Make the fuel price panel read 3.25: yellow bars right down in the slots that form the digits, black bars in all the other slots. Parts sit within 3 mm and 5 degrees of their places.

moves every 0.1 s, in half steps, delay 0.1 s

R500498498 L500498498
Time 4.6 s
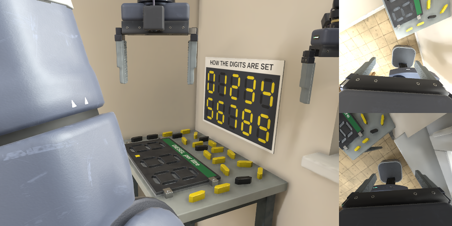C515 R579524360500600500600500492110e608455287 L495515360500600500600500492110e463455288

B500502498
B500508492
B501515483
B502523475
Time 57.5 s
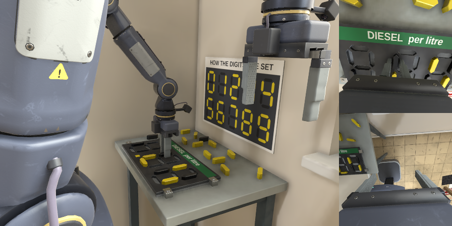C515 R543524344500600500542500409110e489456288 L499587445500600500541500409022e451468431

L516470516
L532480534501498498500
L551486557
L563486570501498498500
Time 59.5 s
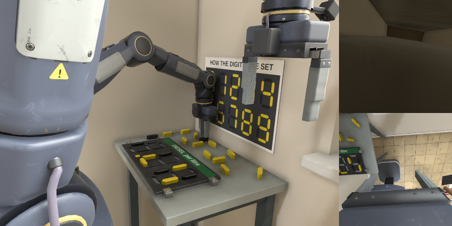C515 R543524344500600500542500409110e489455288 L539587488505600502546500411022e475500445

L499508497
L499502497
hold
hold
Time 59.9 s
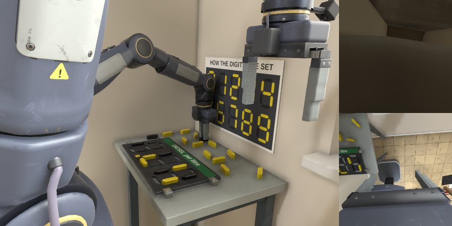C515 R543524344500600500542500409110e489455288 L539589488505600502546500411013e475501446

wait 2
L498480499
L496460495
L483456476
L464464453
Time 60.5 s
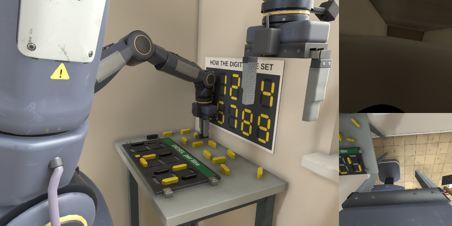C515 R543524344500600500542500409110e489455288 L538584487505600502546500411013e474499445

L445474431500502500500
L433482413500504500500
L427486404
L426490403499502502500
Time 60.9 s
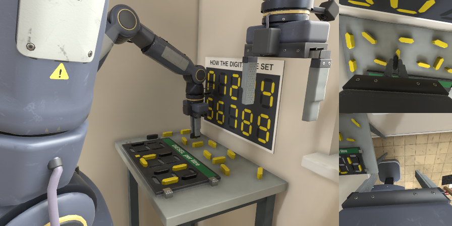C515 R543524344500600500542500409110e489455288 L524579469505600503544500410013e462478438

L424494402499504502500
L427498404
L426502403
L427506404499502502500
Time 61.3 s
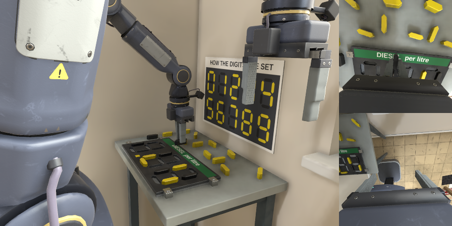C515 R543524344500600500542500409110e489456288 L509579448505600503543500410013e451467429

L426508403497504501500
L428510407500504500500
L441510423500502500500
L456510443
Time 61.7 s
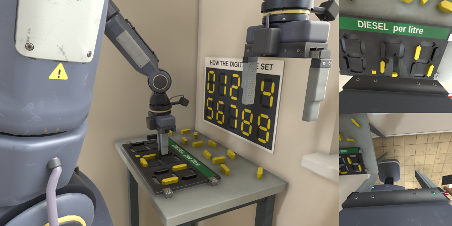C515 R543524344500600500542500409110e489456288 L495581430505600502541500409013e445462424

L475512469
L491512489
L497508498
hold
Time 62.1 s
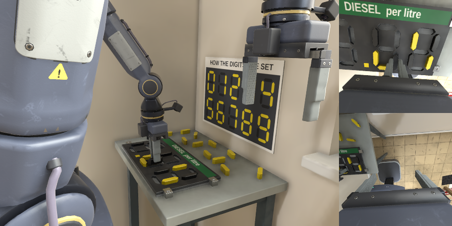C515 R543524344500600500542500409110e489456288 L491584425505600502541500409013e444460422

hold
hold
L500504500500502500500
L500508500
L500512500
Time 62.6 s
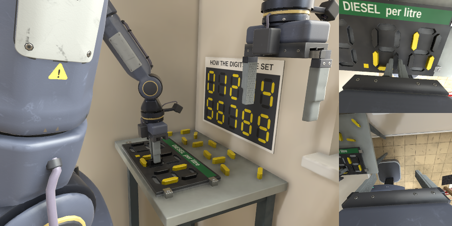C515 R543524344500600500542500409110e489456288 L491585425505600502540500408013e444461422

L498512499
L498512499
L498512499500500500510
L498506499500500500509
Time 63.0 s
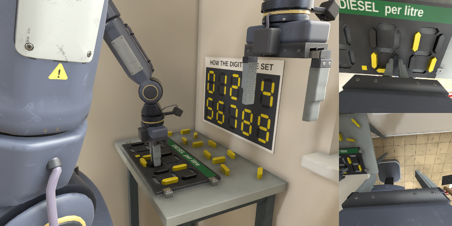C515 R543524344500600500542500409110e489456288 L491587425505600502540500408013e447462422

hold
hold
hold
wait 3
L500484500
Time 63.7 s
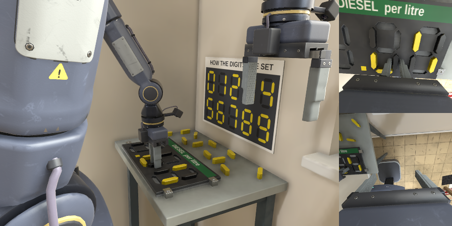C515 R543524344500600500542500409110e489456288 L491588425505600502540500408022e448462422

L503470502
L525472505
L554480510499502502500
L584484519499506504500
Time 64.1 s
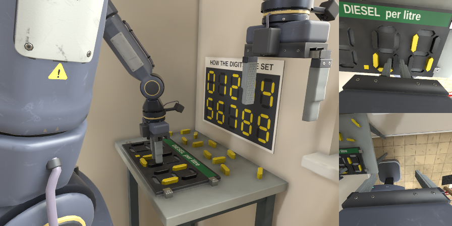C515 R543524344500600500542500409110e489456288 L494583426505600502540500408022e445461422

L607486525499508504500
L614492528499506502500
L614498528499506502500
L616504526499508502500
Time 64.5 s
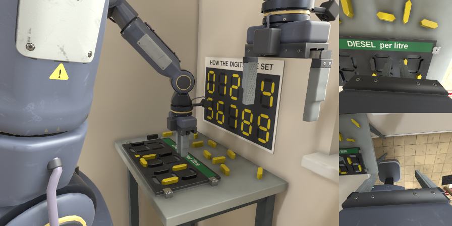C515 R543524344500600500542500409110e489456288 L515581431502600501536500407022e458467424

L611510525499506502500
L592514522500504500500
L569516516500504500500
L536514508
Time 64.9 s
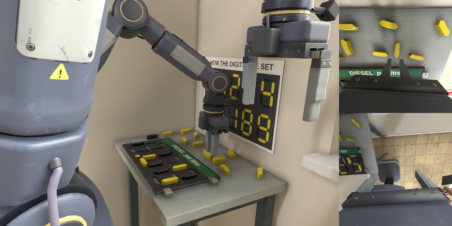C515 R543524344500600500542500409110e489455288 L539583436500600499532500405022e474480426

L512512503
hold
hold
hold
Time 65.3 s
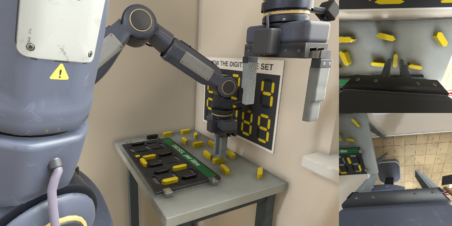C515 R543524344500600500542500409110e489455287 L544586437500600499530499405022e478485427

L496510499
L496522499500500500478
L498518499
L500508500
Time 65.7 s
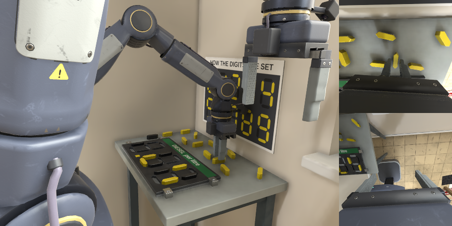C515 R543524344500600500542500409110e489455288 L543589437500600499530500405022e479486427

L498502499
hold
hold
hold
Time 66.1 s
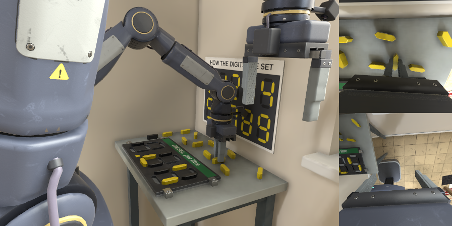C515 R543524344500600500542500409110e489455288 L543590437500600500530500405013e480486427

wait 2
L498480499
L494460498
L472454495
L444462490502496501500e454456503
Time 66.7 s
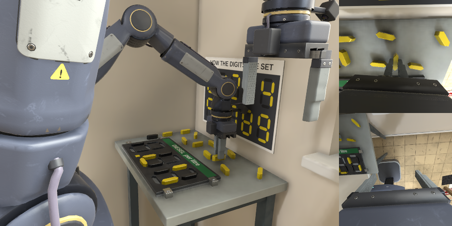C515 R543524344500600500542500409110e489455288 L543586437500600500530500405013e478484426

L414476487502492501500
L395486484500492500500
L387496481500492500500
L387504481500490500500
